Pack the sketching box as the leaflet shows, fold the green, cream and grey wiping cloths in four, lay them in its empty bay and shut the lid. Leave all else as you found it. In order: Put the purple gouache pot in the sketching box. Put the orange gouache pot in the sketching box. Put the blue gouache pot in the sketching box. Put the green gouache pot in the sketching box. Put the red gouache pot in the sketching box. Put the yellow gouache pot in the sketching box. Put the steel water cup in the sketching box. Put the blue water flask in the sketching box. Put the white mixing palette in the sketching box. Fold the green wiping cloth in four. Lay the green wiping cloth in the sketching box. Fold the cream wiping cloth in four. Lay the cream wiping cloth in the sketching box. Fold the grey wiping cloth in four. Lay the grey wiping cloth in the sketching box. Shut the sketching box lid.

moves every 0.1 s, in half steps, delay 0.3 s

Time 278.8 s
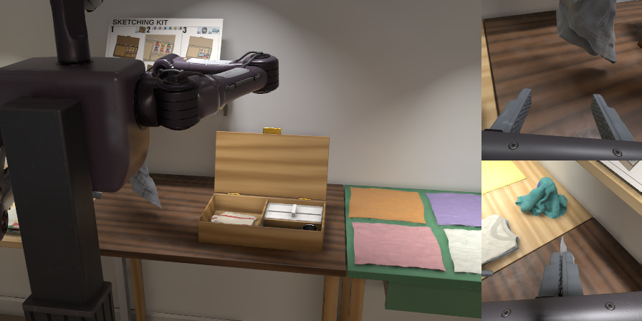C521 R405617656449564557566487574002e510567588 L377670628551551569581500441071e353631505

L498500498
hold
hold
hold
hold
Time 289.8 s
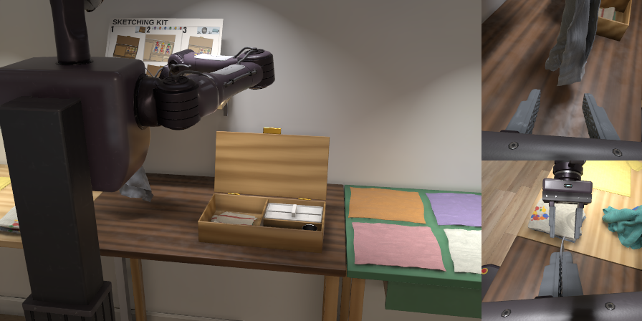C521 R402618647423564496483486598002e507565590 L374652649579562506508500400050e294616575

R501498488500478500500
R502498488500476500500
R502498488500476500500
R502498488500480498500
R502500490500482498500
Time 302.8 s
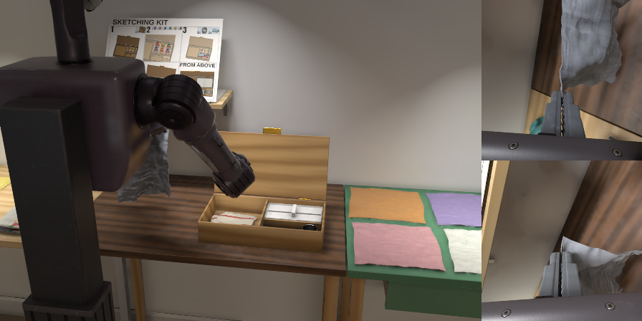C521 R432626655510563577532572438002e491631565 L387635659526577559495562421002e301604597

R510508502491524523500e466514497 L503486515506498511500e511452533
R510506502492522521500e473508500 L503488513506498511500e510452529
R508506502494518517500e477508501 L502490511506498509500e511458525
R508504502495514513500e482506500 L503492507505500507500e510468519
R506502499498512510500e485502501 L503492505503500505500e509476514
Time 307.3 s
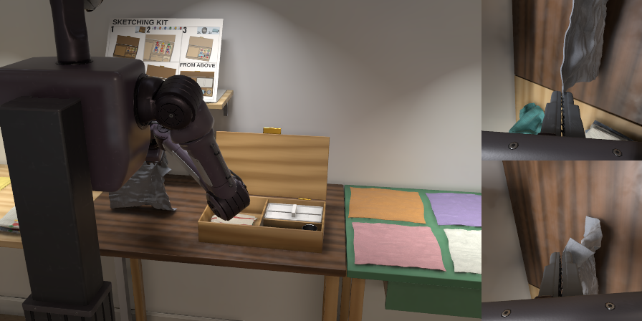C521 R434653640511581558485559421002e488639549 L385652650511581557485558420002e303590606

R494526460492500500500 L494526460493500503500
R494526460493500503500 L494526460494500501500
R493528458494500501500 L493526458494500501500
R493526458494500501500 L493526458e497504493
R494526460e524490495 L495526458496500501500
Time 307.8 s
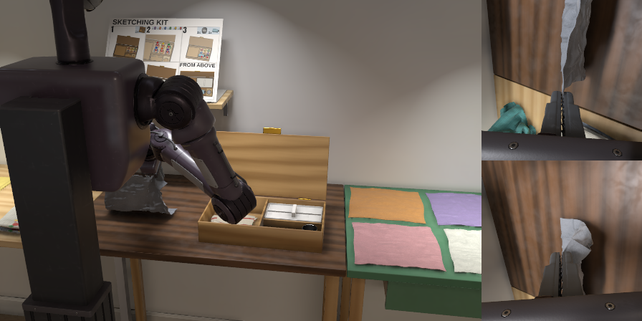C521 R432660630510585552485553417002e491639543 L383659639509585552485553417002e302593605

R494526460496500501500e529486500 L494524462496500501500
R497522465496500501500e522488501 L495522464496502501500
R494520468496500501500e513492497 L496520469496502501500
R495516474 L495516474
R496512481498500502500 L498510481498500500500
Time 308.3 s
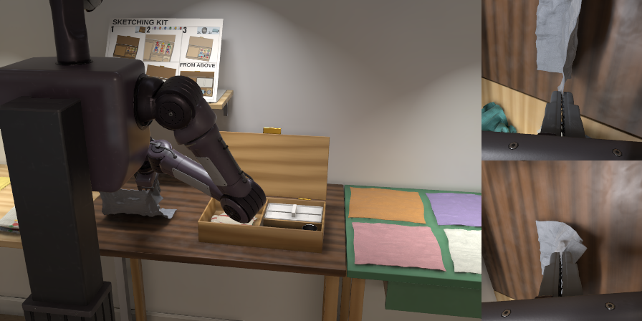C521 R430668619509587548484549414002e498636541 L380667628509587548484549414002e300595602

L498506489
hold
R500498498
hold
hold
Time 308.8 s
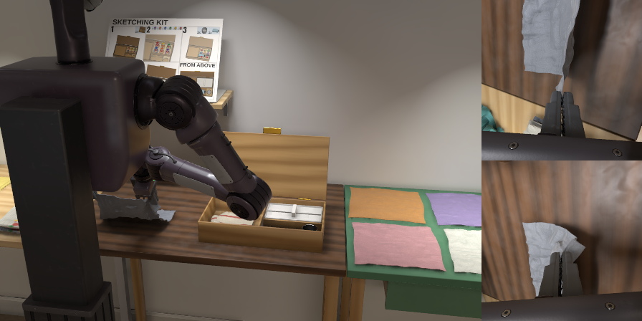C521 R429672613508588546484547413002e501634540 L379671622509588546484547413002e299596600

hold
hold
R500500500
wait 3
L501498496
R498496502 L500496502498500502500
R498494510498500500500 L499494512496500501500
R498492520494500501500 L497494522493500503500
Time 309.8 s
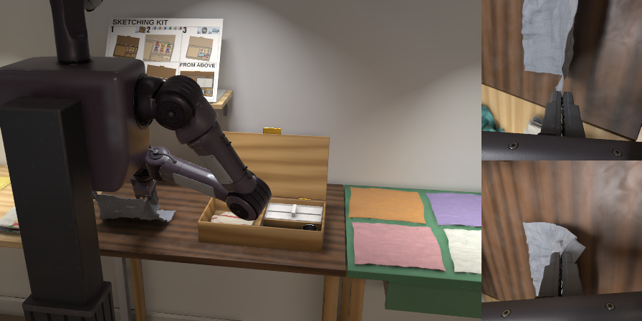C521 R429672613508588546484547413002e500635540 L379671622509588546484547413002e299596600

R494494527492500500500 L493496531489500502500
R495496532492500500500 L496496536487500501500
R499498535493500503500 L498498536487500503500
R501502533493500503500 L501502535487500503500
R503508533492500500500 L503510535487500501500
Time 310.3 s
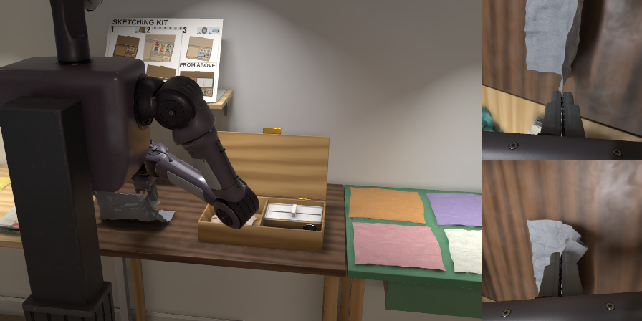C521 R428670619508591542484543411002e493639538 L378670629508591540483541410002e299594601

R503514533492500500500 L503514533489500502500
R501518533491500502500 L501518533489500504500
R501520533493500503500 L504520531487500503500
R504520531493500503500 L506520532487500501500
R506520530491500502500 L506520532489500502500
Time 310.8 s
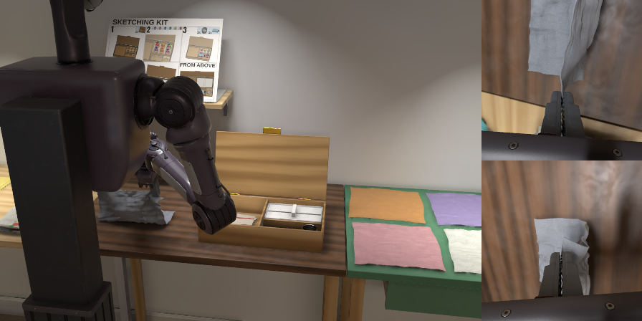C521 R428673629507594534483535408002e479644540 L379672639505596529482529406002e303594605

R506522530492500500500 L504522529489500502500
R504524528494500501500 L504524528489500502500
R504526528493500503500 L506524528489500502500
R505526526493500503500 L507524526489500504500
R507526526494500501500 L505526524489500504500
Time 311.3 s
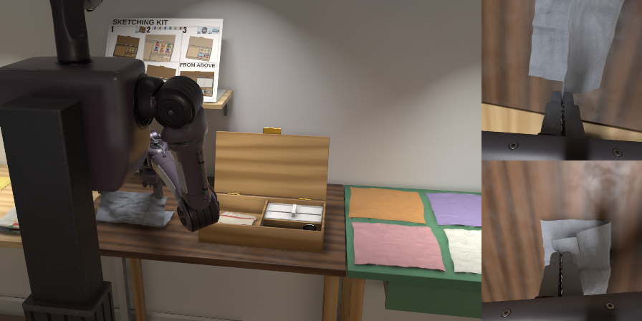C521 R429679638505596527483527405002e469645544 L379679648503598517482518403002e309596609

R507528524494502501500 L505528524489500502500
R507528524493500503500 L505530524489500502500
R506528522494500501500 L506528522491500502500
R505526517496500501500 L505524517494500501500
R506522511496500501500 L503520513494500501500
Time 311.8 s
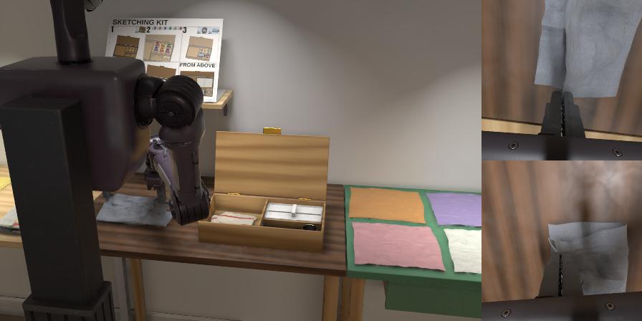C521 R430688646504598520482520404002e462644550 L381687656501600507482507402002e318598614

R503516507 L503516507496500501500
R501508504 L502510502498500502500
R502502500
hold
hold
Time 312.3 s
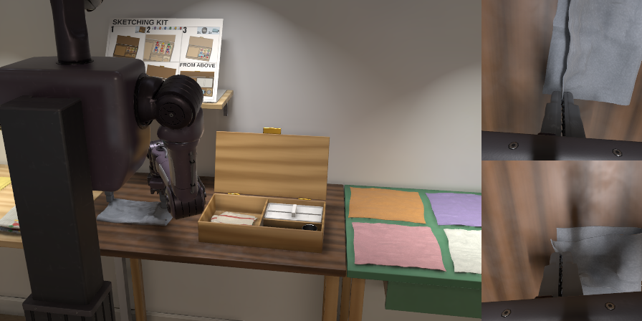C521 R431694650503599516482516403002e459642555 L382693660500600500481500402002e327600616

hold
hold
R502500498
hold
R502498498
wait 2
R501504496 L505506507
R501512496 L507514514
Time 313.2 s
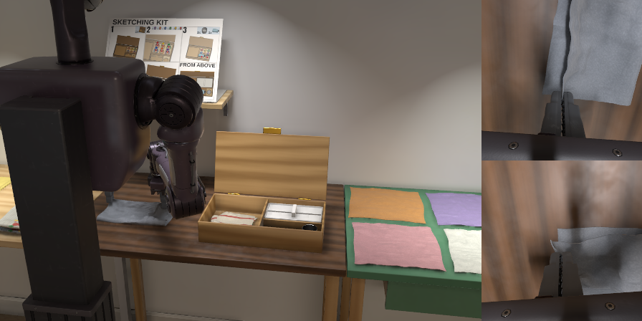C521 R431694651503599516482516403002e459642556 L382694660500600500482500402002e327601616

R501516494 L507516516
R501514494 L505516513
R501510496 L503512507
L502508502
R500500498
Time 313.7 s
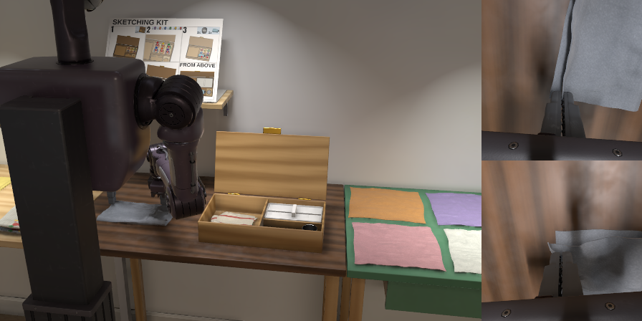C521 R431697650503599516482516403002e459642555 L383697664500600500481500402002e331601617

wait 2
L500498498
R502498498498500500516 L500498498500500500516
R502498500 L502498500
R503498505 L503498505
R502498509 L502496509
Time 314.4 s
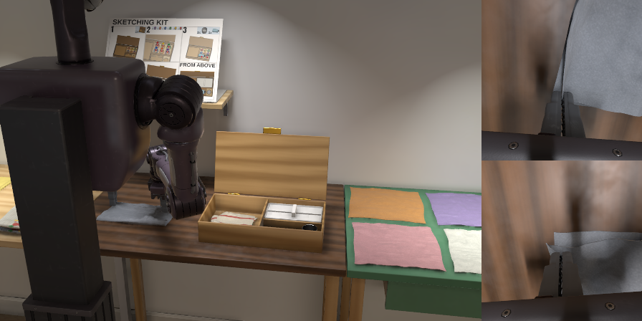C521 R431698650503599516482516403002e459642555 L383699665500600500481500402002e333602617

R502496511 L502496509
R504496509 L503494507
R504492509502500500500 L505492507
R502482509504500501500 L503484507502500500500
R503470507508500500500 L501474504504500499500
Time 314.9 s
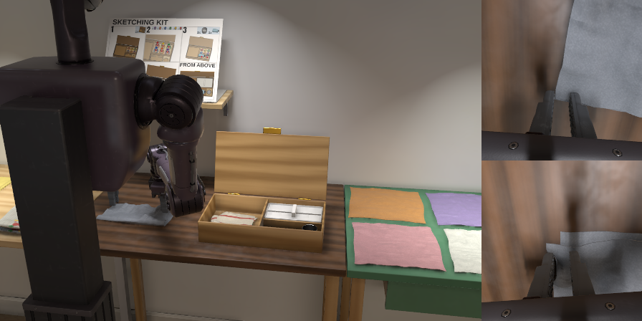C521 R432698652503599515482515403018e459642557 L383699667500600500482500402018e335602618

R502454498513500499500 L496458497509498498500
R502448488513500499500 L493450492511500498500e460478498
R502464488 L495464493508500500500
R503486495502500498500
hold
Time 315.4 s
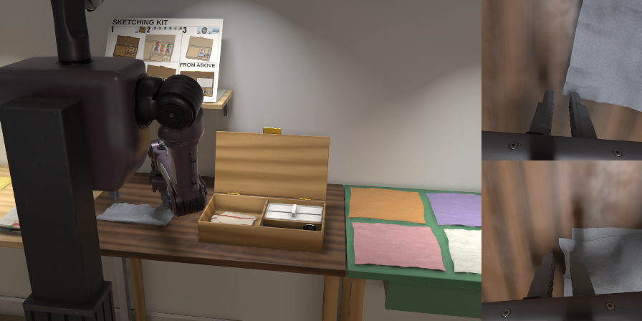C521 R432692655503598521482521404018e460642557 L384693669501600503482503402018e332600618

L502500498
hold
hold
R499498496
L499498496
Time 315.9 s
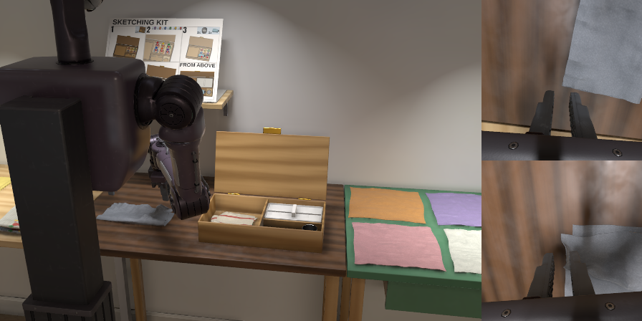C521 R433687653504597524483524405018e462642555 L383689668501600507482507402018e328597618

R500498498
L500498498
hold
hold
R503498496 L503498496
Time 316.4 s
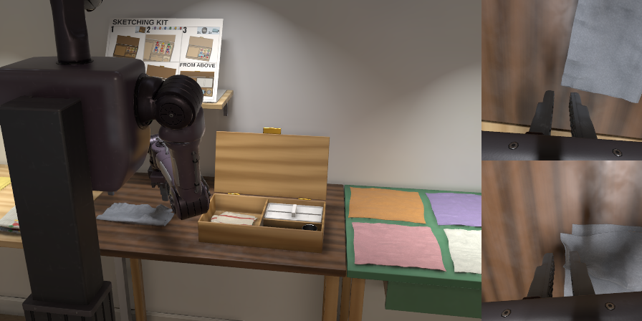C521 R432687653504597524483524405018e462642555 L383689668501600507482507402018e328597618

R507498497 L507498497 B500502500
R511500496 L511498496 B500505500
R513500495 L513498495 B500508500
R517498495 L515498495 B500510500
R522498494 L520498494 B500511500
R524498493 L526498493 B500512500
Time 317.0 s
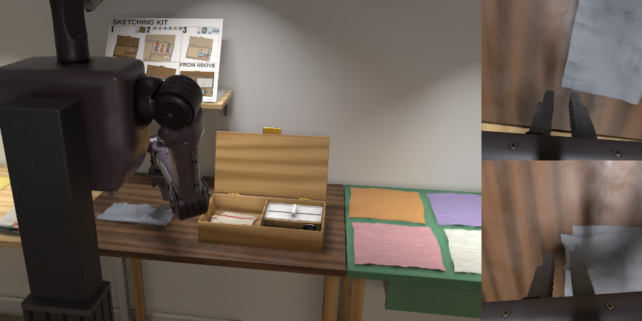C521 R433687653504597524483524405018e461643555 L383689668501600507482507402018e328597618

R528500492 L528498492 B500514500
R530500492 L528498492 B500515500
R528498492 L528498492 B500515500
R528498494 L528498494 B500515500
R530498494 L530498492 B500515500
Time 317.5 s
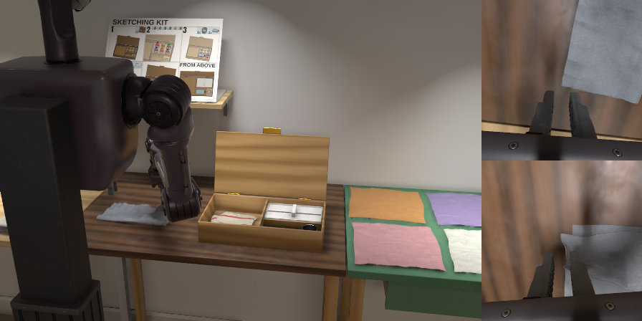C521 R432687653504597524483524405018e456643553 L383688668501600507482507402018e326598620

R528498494 L528498494 B500514500
R524500493 L524498493 B500512500
R522500492 L522498494 B500511500
R520498494 L520498494 B500509500
R515498497 L513498495 B500507500
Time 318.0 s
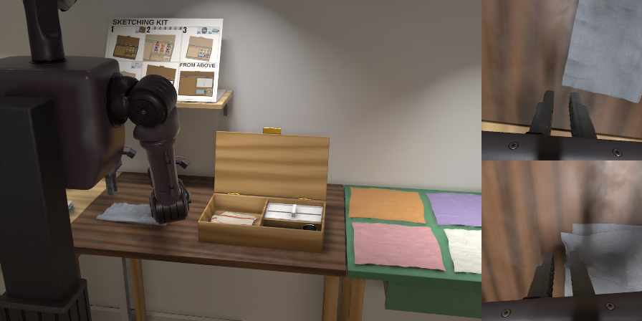C521 R432687653504597524483524405018e449644552 L382689668501600507482507402018e324599623

R509498498 L509498496 B500505500
R505498497
hold
hold
R500500498498492500500 L496490491503500496500
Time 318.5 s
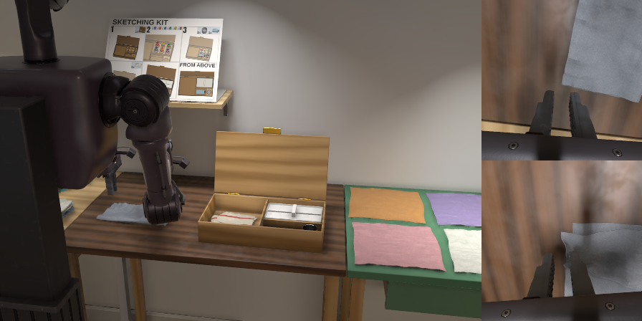C521 R432687653504597524483524405018e445644551 L382688668501600507482507402018e323599624

R500500498498482498500 L491480486506498493504
R498500498496474497500 L483472482506498489500
R500502498495468497503 L480466479509498488507
R502502500495464497500 L477466475509496486500
R502504498495464497500 L477470473506494483500
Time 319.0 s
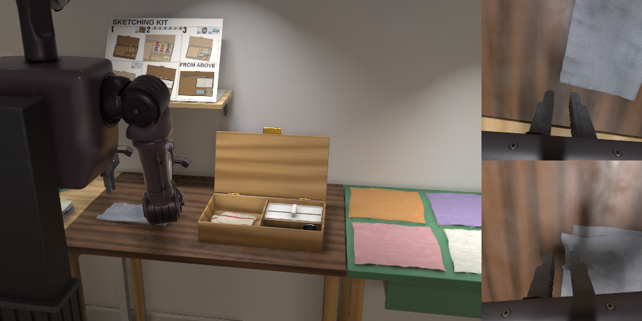C521 R432687653503597523492523403018e444645551 L381686666504599509483510402018e318599623

R500502498495466497500 L479476473502494482500
R502502498495466497500 L481478475498494481500
R502502498495464497500 L481480474494494480500
R502502498495464497500 L483480476494492480500
R504504499495466497500 L483482476494492480500
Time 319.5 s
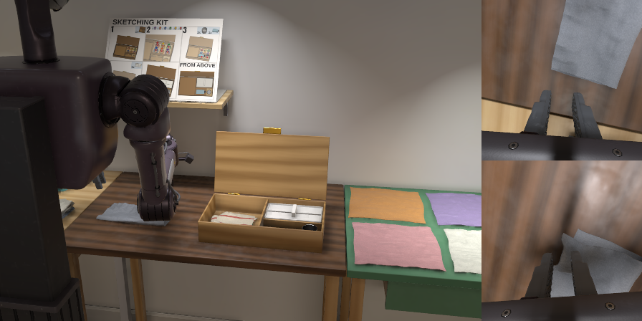C521 R432688654499598518525518405021e441644554 L375678660519597515490517402025e298599617

R504502499495466497500 L483482476496492481503
R502502498495466497500 L481482475496494481500
R502502498495466497500 L481484474494494480500
R505502497495464497500 L483484476494492480500
R505502497495464497500 L482486478496492481504
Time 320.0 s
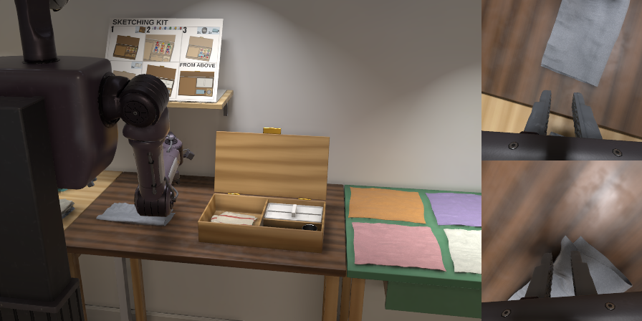C521 R433689654497599512556511418021e439643558 L370673654536593512500513401025e284597608

R504504499495466497500 L484486478496494481500
R504504499495466497503 L484488478494494480500
R504502499495464497500 L484490478494492480500
R504502499496466497500 L484490478496492481500
R505502497496470497500 L484492480495494483500
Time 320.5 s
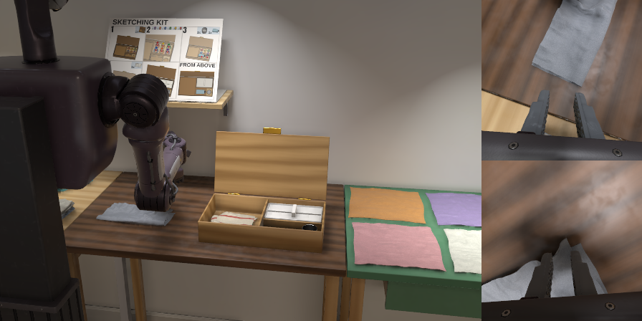C521 R434691654498600506580505441021e438641562 L364669648552585511508508401029e272594596

R505500497496474497500 L487494483497494485500
R504500499496478497500 L492496488498496489500
R502502498496484499500 L494496491498498491500
R502500498
R500498498500498500500
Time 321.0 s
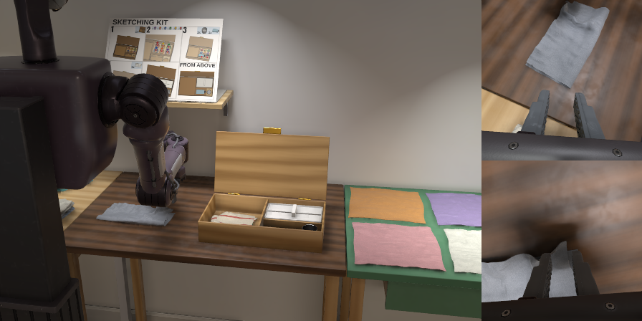C521 R434691654499600501594501466024e439640566 L360668643564576511516501401029e265589587

R501498496
hold
hold
hold
L502500498
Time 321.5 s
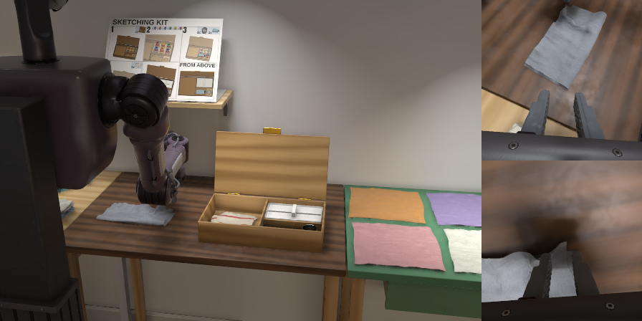C521 R434692654500600500596500472024e439639567 L359667643566574511516500401029e264588585

L502500500
hold
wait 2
R504516501500500500503
R505532503
R505536503
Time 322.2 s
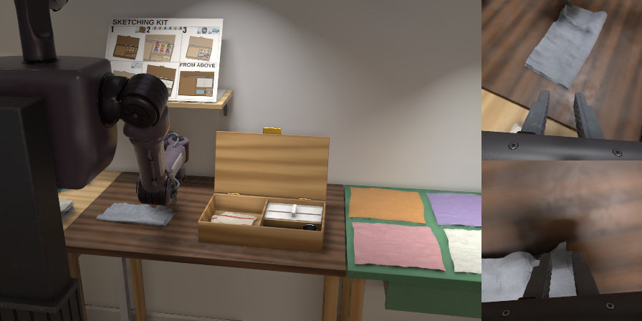C521 R434692654500600500596500472024e439639567 L359667643566574511516500401029e264588585

R504532501
R502522498
R502512498
R500504498e508494510
hold
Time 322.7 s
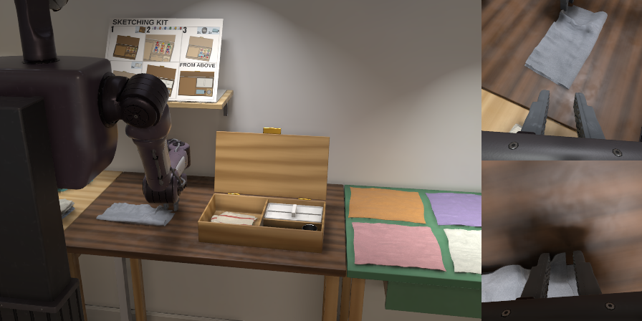C521 R435700655500600499596500472027e443638568 L359667643566574511516500401029e264588585

hold
hold
R500500498500500500492
hold
hold
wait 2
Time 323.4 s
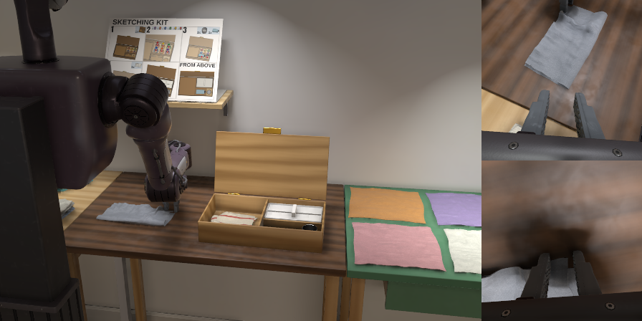C521 R435701655500600500596500472027e444638569 L359667643566574511516500401029e264588585

R501500496500500500495
hold
hold
R501500496500500500494
hold
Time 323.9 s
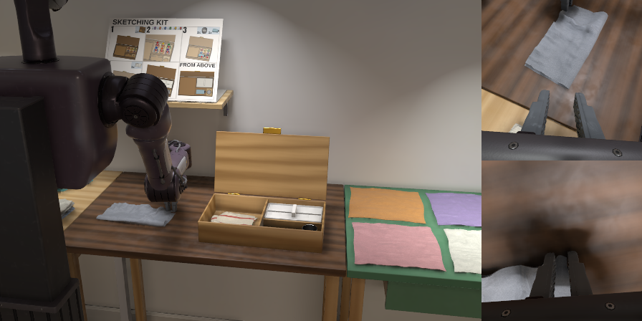C521 R435701655500600500596500472014e444638569 L359667643566574511516500401029e264588585

R502502498502500500497
hold
hold
hold
hold
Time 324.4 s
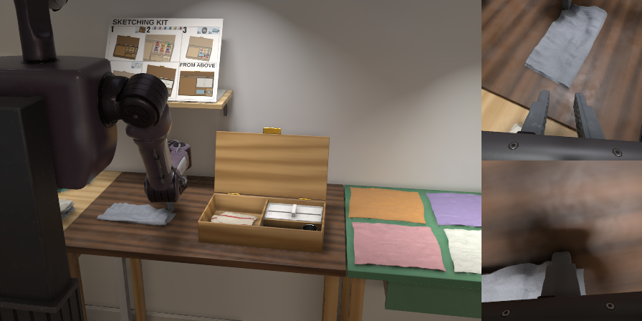C521 R435701655500600500596500472000e444638569 L359667643566574511516500401029e264588585

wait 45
R502494500
R504484503500500500526
R502472500
R501466496
R501470494
R501478494
R501488496
